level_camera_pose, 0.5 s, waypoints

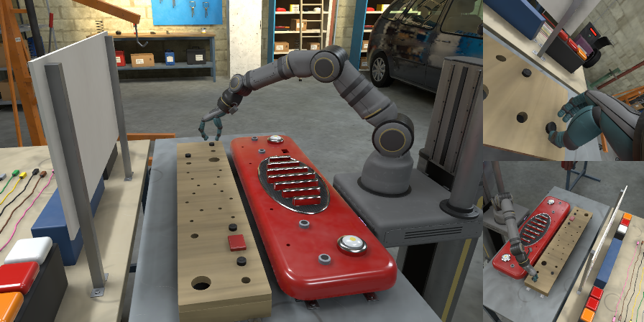R -108 438 1189, 0 100 0, -98 0 20, 27, tips 13 19 104, 18 59 105, 3 59 105. Base. Camera 1374, 0 41 91, 100 0 0
R473610547500600500402500520027t500500500i500500500m500500500 B500500500

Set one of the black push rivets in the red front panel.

R473614547500600500402500521027i500499500
